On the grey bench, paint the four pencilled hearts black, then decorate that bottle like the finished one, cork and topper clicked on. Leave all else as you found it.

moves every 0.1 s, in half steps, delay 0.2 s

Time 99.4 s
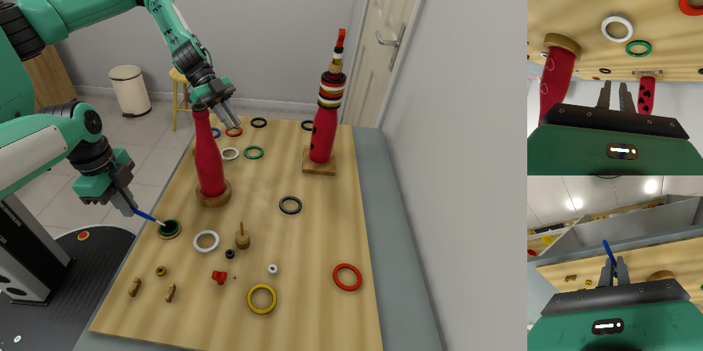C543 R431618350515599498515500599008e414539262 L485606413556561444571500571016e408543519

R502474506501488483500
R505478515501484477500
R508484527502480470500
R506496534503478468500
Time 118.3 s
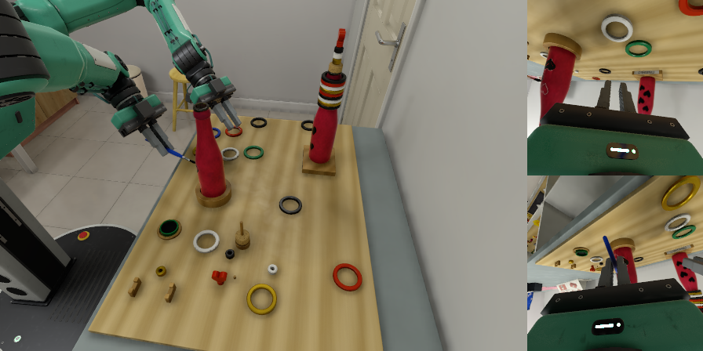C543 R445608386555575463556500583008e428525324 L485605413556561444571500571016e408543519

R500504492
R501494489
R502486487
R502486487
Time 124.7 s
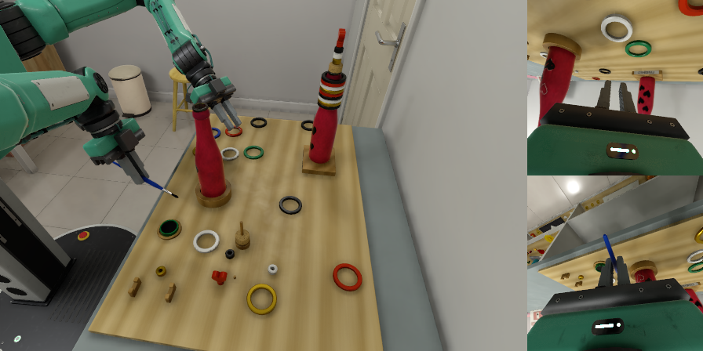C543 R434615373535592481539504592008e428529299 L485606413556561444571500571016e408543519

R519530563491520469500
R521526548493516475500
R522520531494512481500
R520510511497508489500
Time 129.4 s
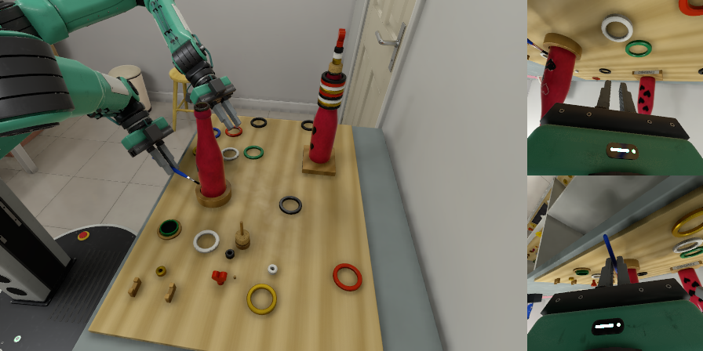C543 R445623387551578464557500582008e431535327 L485605413556561444571500571016e408543519

R500490500
R500488494
R499488490
R500494487
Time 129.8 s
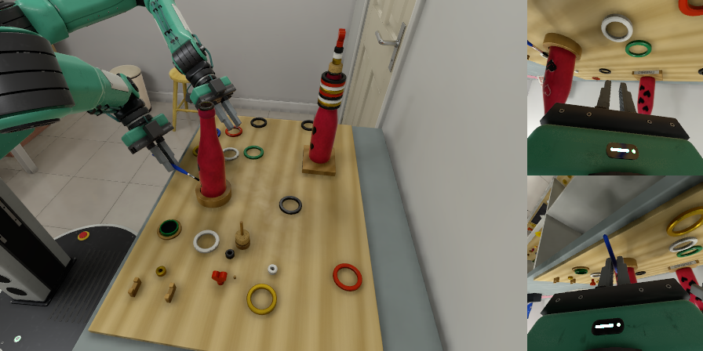C543 R445622388552578465556500583008e430533327 L485605413556561444571500571016e408543519

R500498485
R500504487
R502508491
R502506491
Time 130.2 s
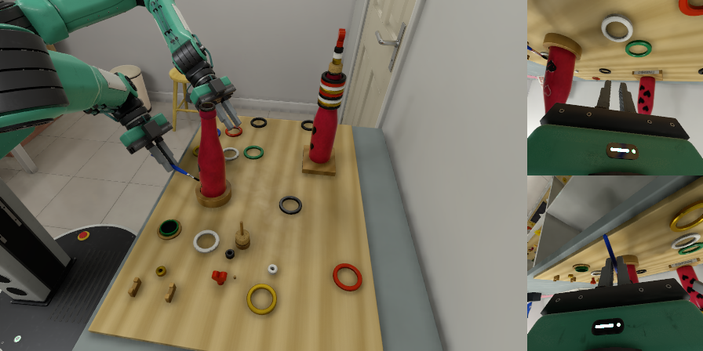C543 R446621385552578465556500583008e430533325 L485605413556561444571500571016e408543519

R502500491
R502494493
R500490494
R502490493
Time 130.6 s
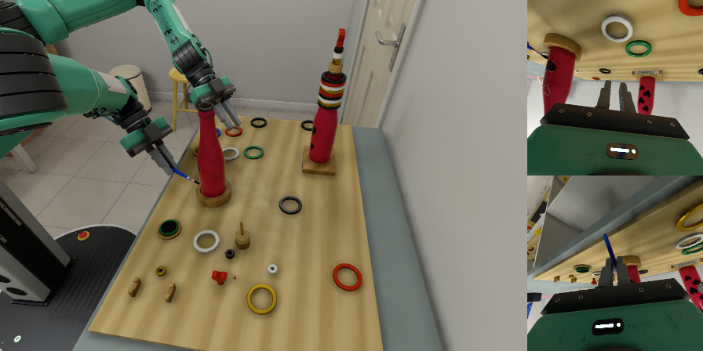C543 R446622384552578465556500583008e431533324 L485605413556561444571500571016e408543519

R502494493
R502500493
R501506498
R499510502
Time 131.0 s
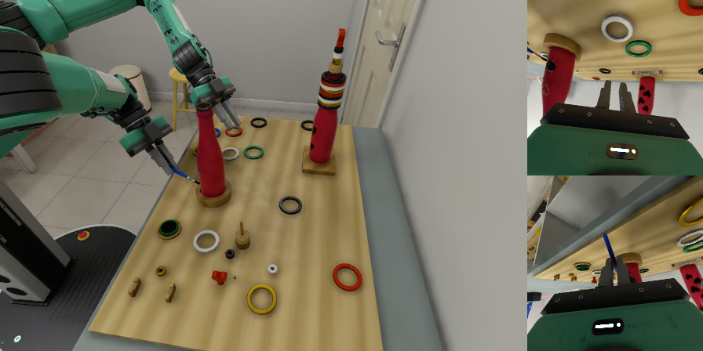C543 R446621383552578465556500583008e430532322 L485605413556561444571500571016e408543519

R495512506
R494512508
R496510507
R496502507
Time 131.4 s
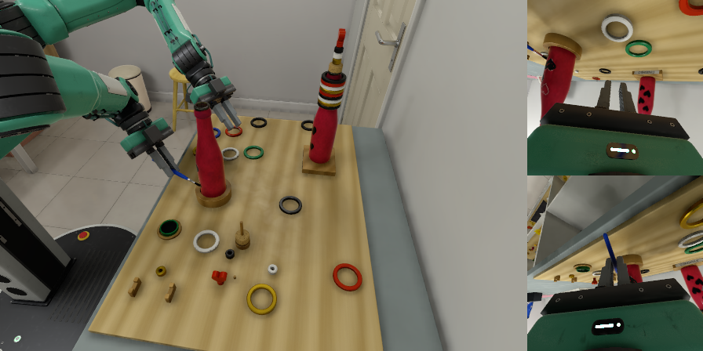C543 R446622383552578464557500582008e431533324 L485605413556561444571500571016e408543519

R496496507
R498494509
R498494509
R498492509
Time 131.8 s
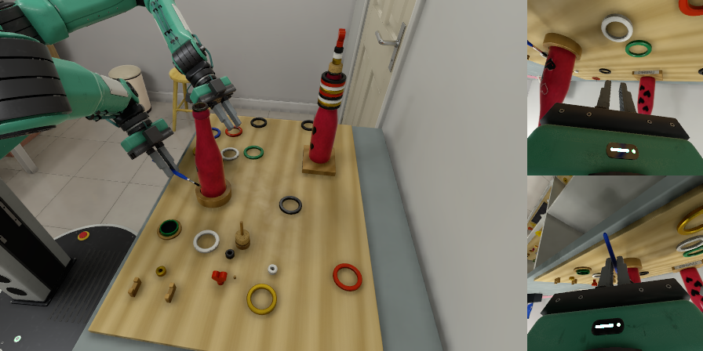C543 R445624385552578464556500583008e431534325 L485605413556561444571500571016e408543519

R498492509
R500492506
R499490502
R501492496
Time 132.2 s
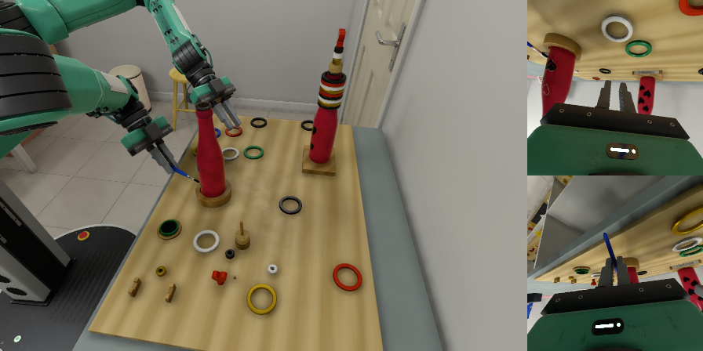C543 R445622387552578465556500583008e431534327 L485605413556561444571500571016e408543519

R501496489
R500504487
R501508489
R501508489
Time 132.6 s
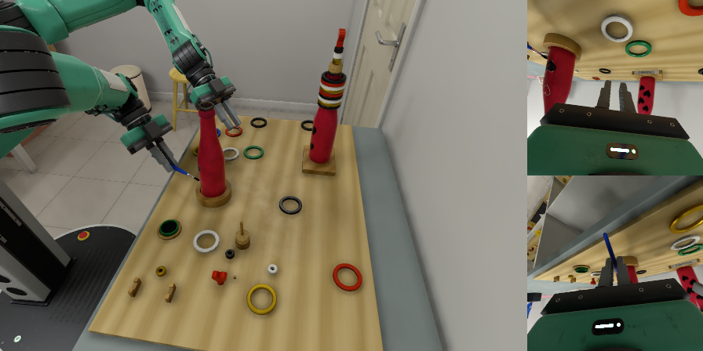C543 R445621386552578465556500583008e431533325 L485605413556561444571500571016e408543519

R502502487
R503494489
R502488491
R495490491
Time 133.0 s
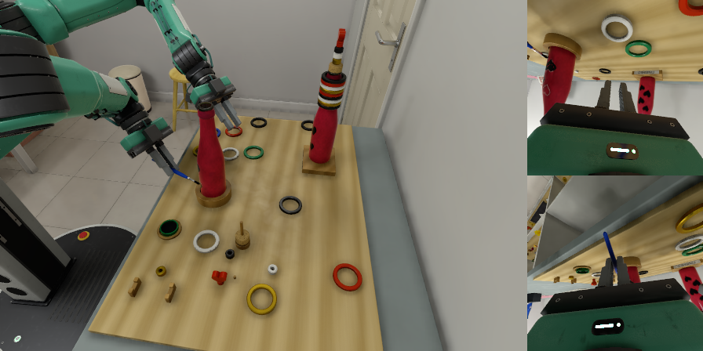C543 R446623384552578465556500583008e431533324 L485605413556561444571500571016e408543519

R491496490
R491498492
hold
hold
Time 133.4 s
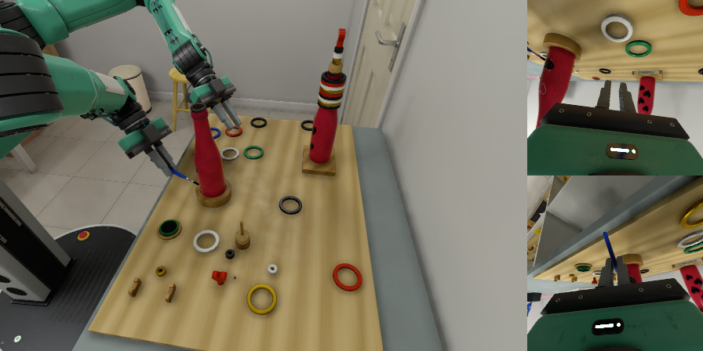C543 R445621382552578465556500583008e431532322 L485605413556561444571500571016e408543519

hold
hold
hold
hold
R489496493501498502500
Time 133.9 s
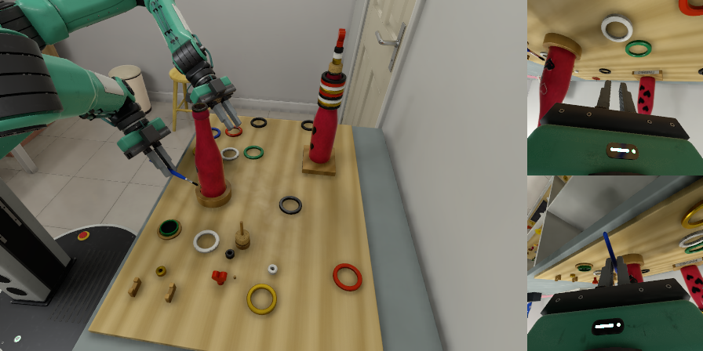C543 R445621382552578465556500583008e431532322 L485605413556561444571500571016e408543519

R480492487502496508500
R476482476506490515500
R475472464509484522500
R476468453510482526500e485476400
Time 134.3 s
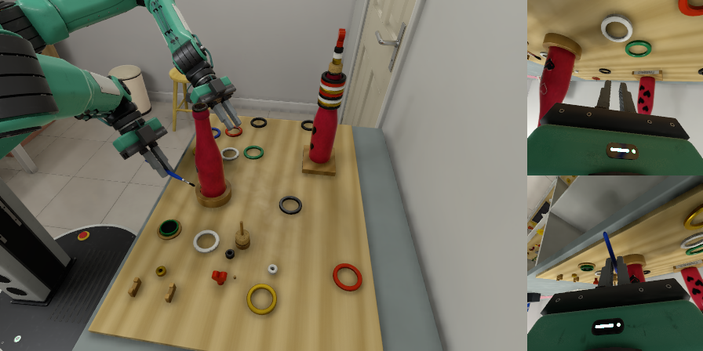C543 R442620380549581469552501585008e430531317 L485605413556561444571500571016e408543519

R476468447511480530500e478482390
R478472442513480530500e471490383
R479480437513480530500
R479488435511478530500
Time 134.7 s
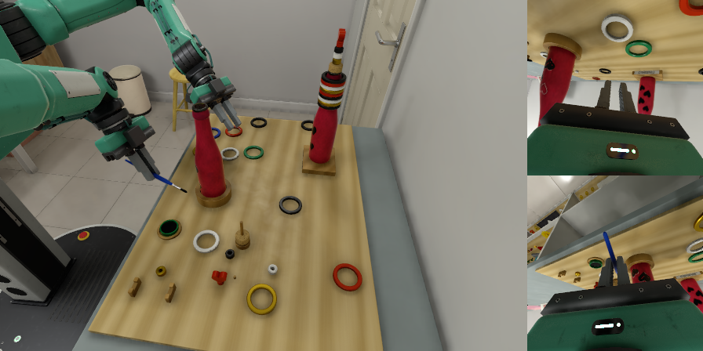C543 R437613369535592482539503592008e425527294 L485605413556561444571500571016e408543519

R479494435511478530500
R479502437511480530500
R483510443511482528500
R488520460508486521500
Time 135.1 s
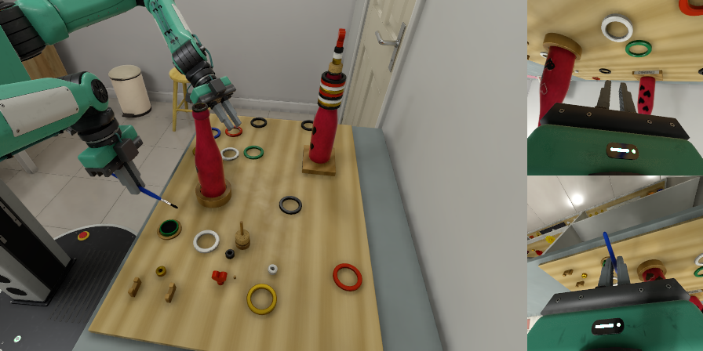C543 R433612356515599495523502597008e417531271 L485605413556561444571500571016e408543519

R491526478504490513500
R495526491
R498520499
R498510501
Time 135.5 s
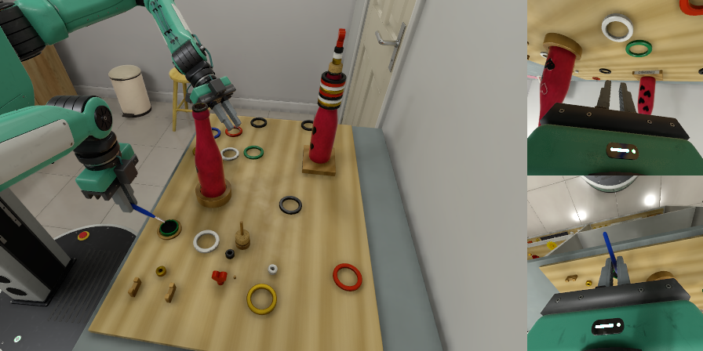C543 R431617350504600499516500599008e414536263 L485605413556561444571500571016e408543519

R498500501
R498486499
R500472500501498496500
R502468501501492489500
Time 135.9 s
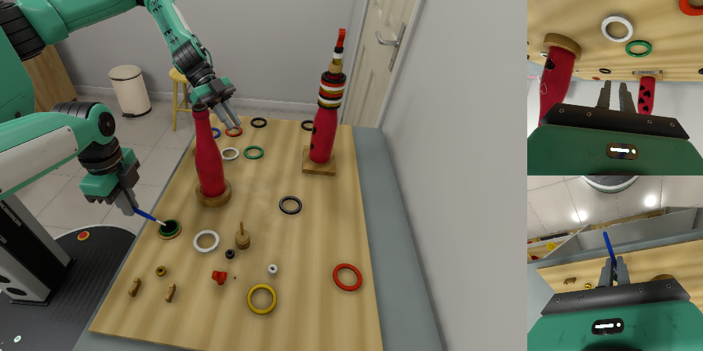C543 R431619350504600499516500599008e414537263 L485605413556561444571500571016e408543519

R504472505501488483500e494478500
R505474515501484477500e498476507
R507476525502480470500
R507480531501478468500
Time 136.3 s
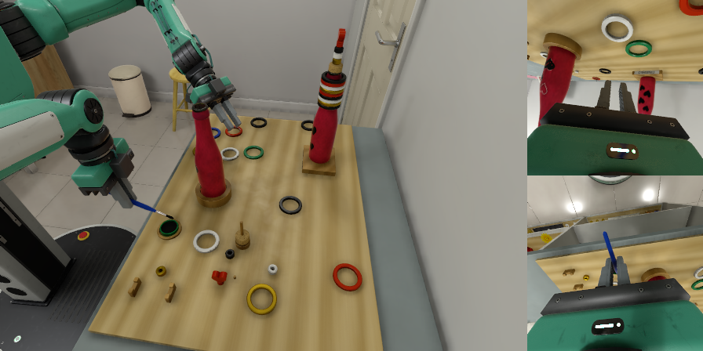C543 R432612352516599501508498600008e412532263 L485605413556561444571500571016e408543519

R506486536503478468500
R503488539503478468500
R501488539503478468500
R503482537503478468500
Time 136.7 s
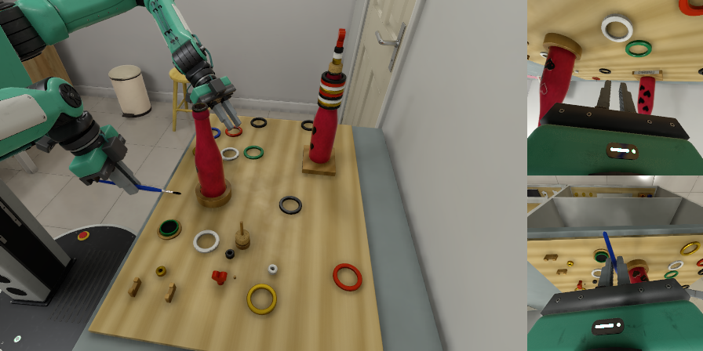C543 R434609359538592507491497600008e415530267 L485605413556561444571500571016e408543519

R503478532502480470500
R507480525501484475500
R511486517501488483500
R516492510501492489500
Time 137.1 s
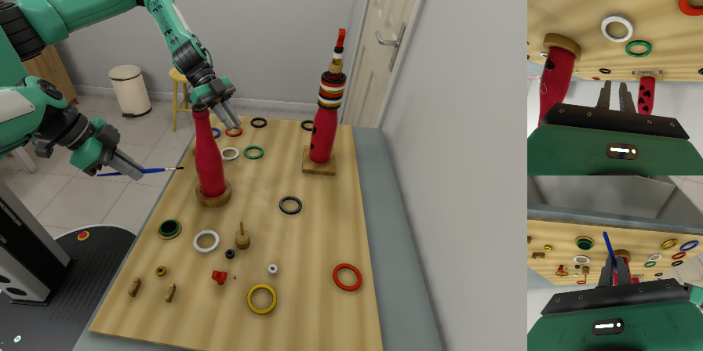C543 R436605366555582514476499597008e417529272 L485605413556561444571500571016e408543519

R516496504
R511498501
hold
R498498499
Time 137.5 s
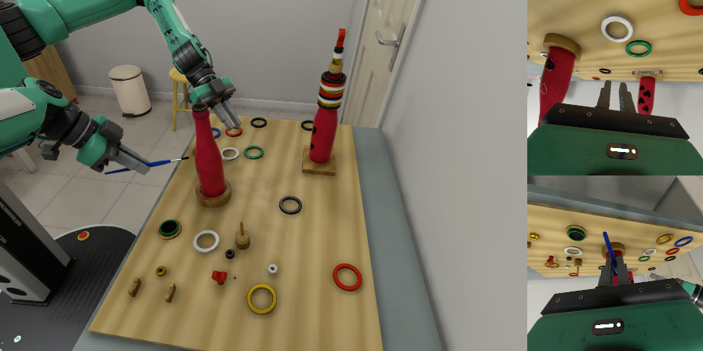C543 R439604368559579517472500596008e418529273 L485605413556561444571500571016e408543519

hold
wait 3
R505502511
R513506521
R515508521e513502521
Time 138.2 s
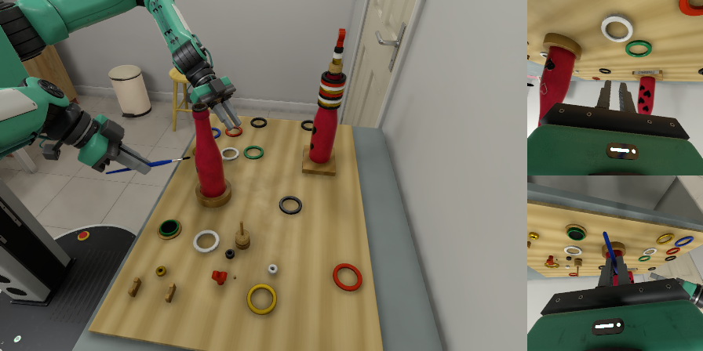C543 R439604368558579517472500596008e418529273 L485605413556561444571500571016e408543519

R512504511
R508500500
R504500493
R501496489
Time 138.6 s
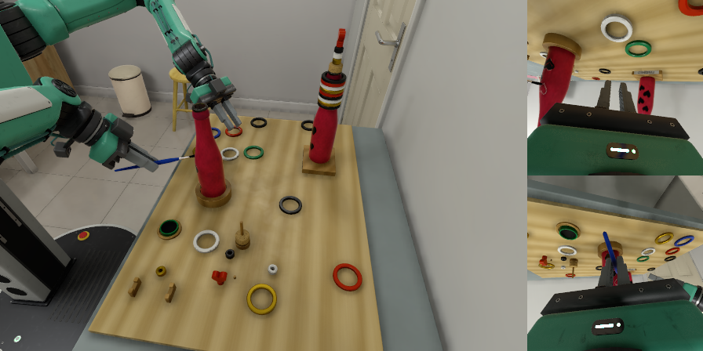C543 R442606372558579517472500596008e420529276 L485606413556561444571500571016e408543519

R496494487
R494492485
R495492485
R498492486
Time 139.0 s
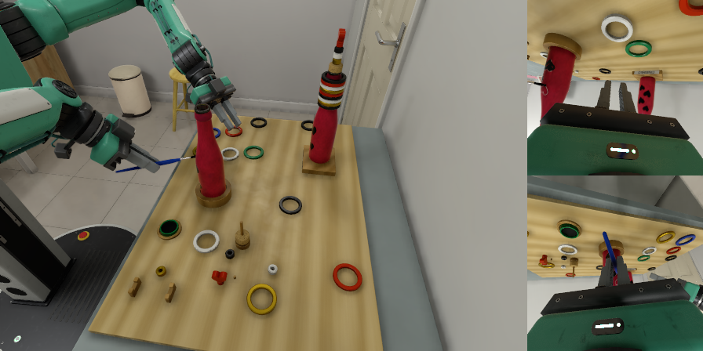C543 R442605370558579517472500596008e418529274 L485605413556561444571500571016e408543519

R498492488
R500490494
R499488498
R501488502
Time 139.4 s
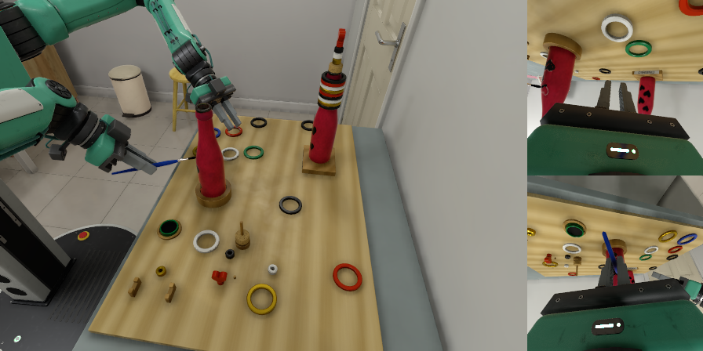C543 R442604367558579517472500596008e417528272 L485605413556561444571500571016e408543519

R500490506
R500494508
R500498508
R500502508
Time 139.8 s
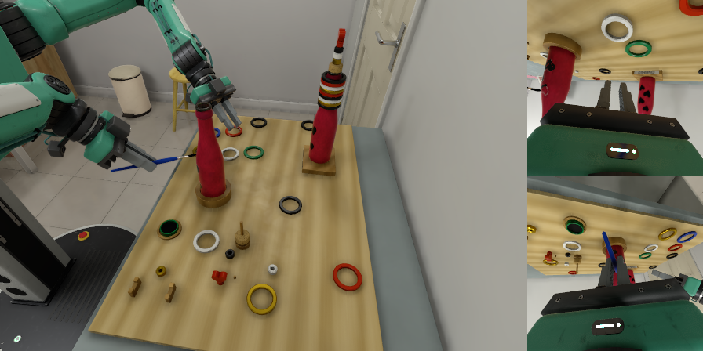C543 R443602368558579517472500596008e417527272 L485605413556561444571500571016e408543519

R501504510
R497506509
R490510509
R492514507
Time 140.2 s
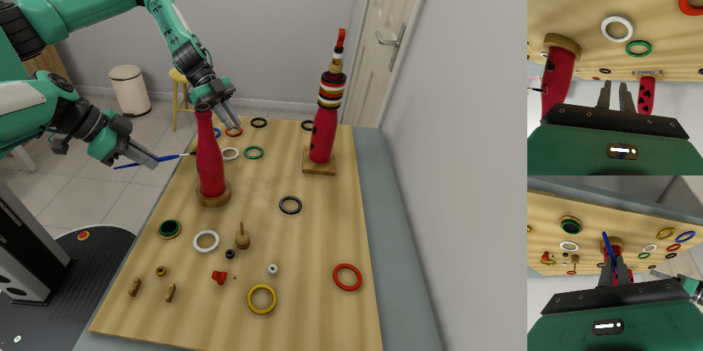C543 R443602371558579517472500596008e419528275 L485605413556561444571500571016e408543519

R497514503
R501510498
R505504494
R503496495
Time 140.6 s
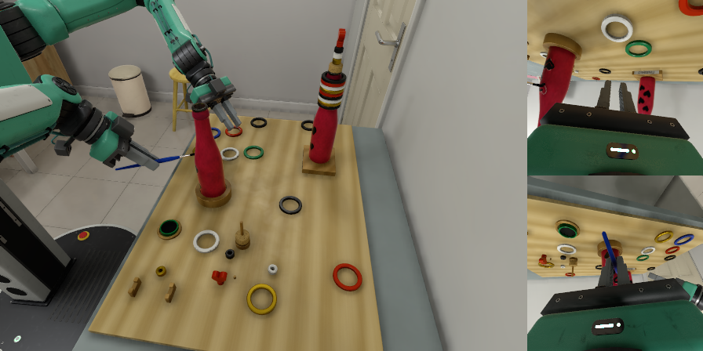C543 R442605372558579517472500596008e420530277 L485605413556561444571500571016e408543519

R501492498
R502490501
R503490503
R503490503
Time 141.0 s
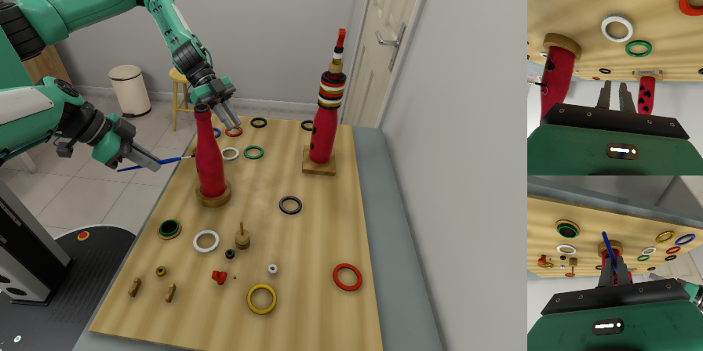C543 R443605372558579517472500596008e419529276 L485605413556561444571500571016e408543519

R505488503
R504488501
R501488498
R496488495
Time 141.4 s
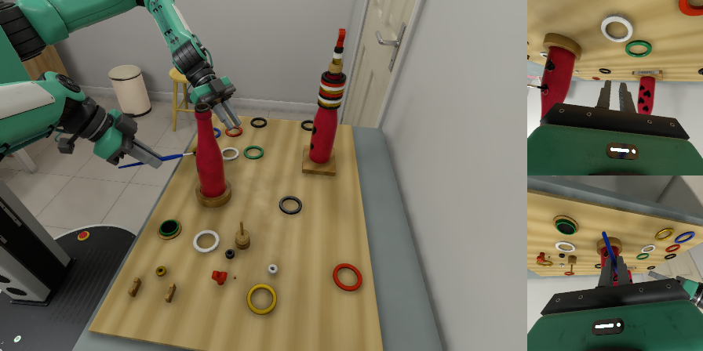C543 R445603373558579517472500596008e419528276 L485605413556561444571500571016e408543519

R496488493
R493492492
R493496492
R493500492
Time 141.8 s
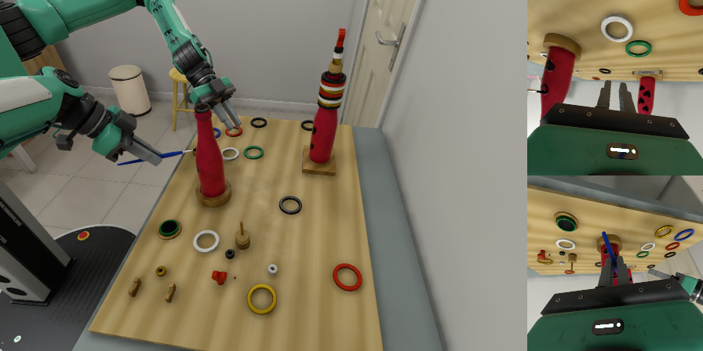C543 R445601372558579517472500596008e418527275 L485605413556561444571500571016e408543519

R493504492
R493508496
R494512500e504504501
R495508497e502502501
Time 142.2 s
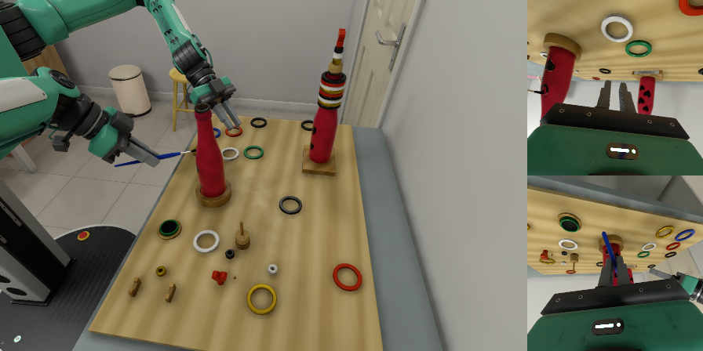C543 R443601370558579517472500596008e418528274 L485605413556561444571500571016e408543519

R496502493e498500494
R497496490
R497494490
R497494490
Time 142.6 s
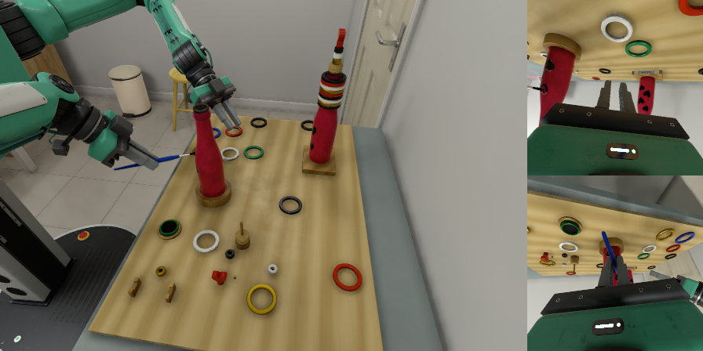C543 R443603370558579517472500596008e418528274 L485605413556561444571500571016e408543519

R497498490
R496504495
R496508499
R497506505
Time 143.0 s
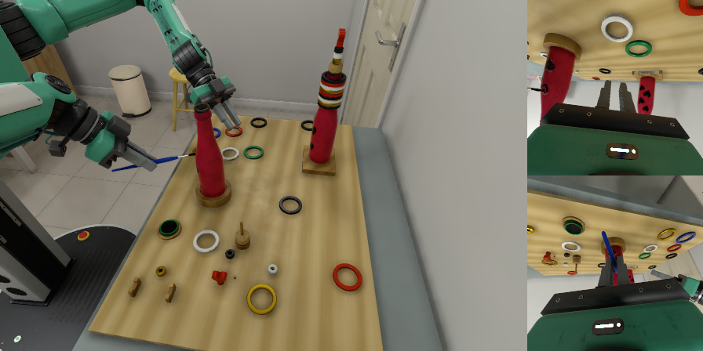C543 R442602368558579517472500596008e417528272 L485605413556561444571500571016e408543519

R500504506
R500502508
R500502508
R500502508
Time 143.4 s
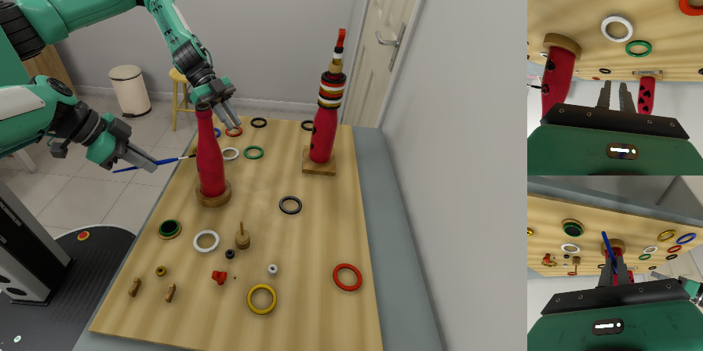C543 R442604369558579517472500596008e418528274 L485605413556561444571500571016e408543519

R502502506
R501498504
R502492501
R503488503
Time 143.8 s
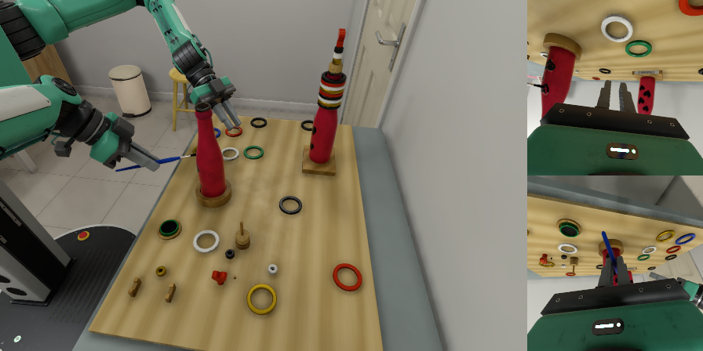C543 R443605371558579517472500596008e419529276 L485605413556561444571500571016e408543519

R505486503
R502486499
R499488496
R496492493
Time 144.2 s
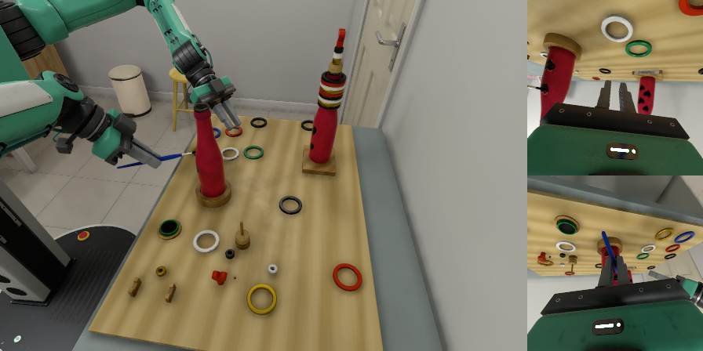C543 R444602372558579517472500596008e419527276 L485605413556561444571500571016e408543519

R493498492
R494506495
R496512499
R495512497
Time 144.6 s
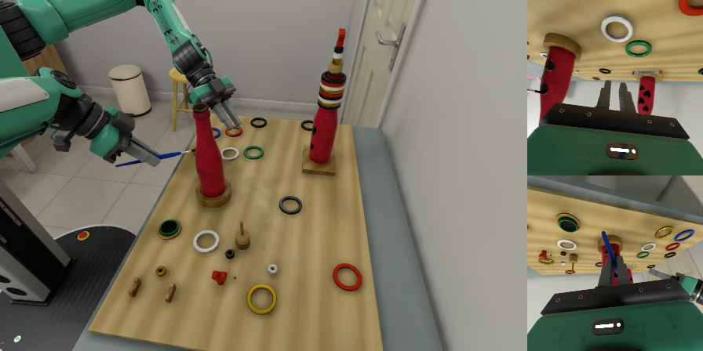C543 R444602371558579517472500596008e418527275 L485605413556561444571500571016e408543519

R493508492
R492500488
R494494485
R491492492
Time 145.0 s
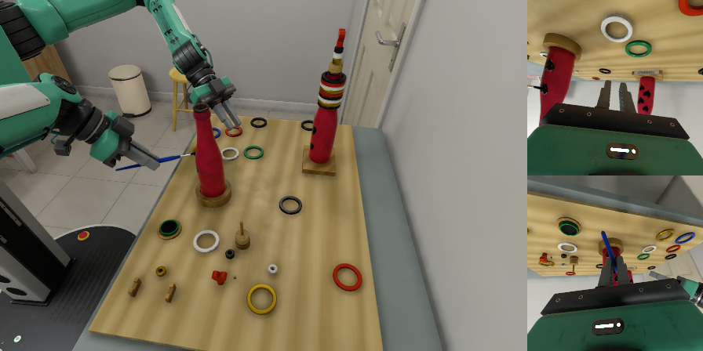C543 R443604370558579517472500596008e418529274 L485606413556561444571500571016e408543519

R487494500
hold
hold
hold
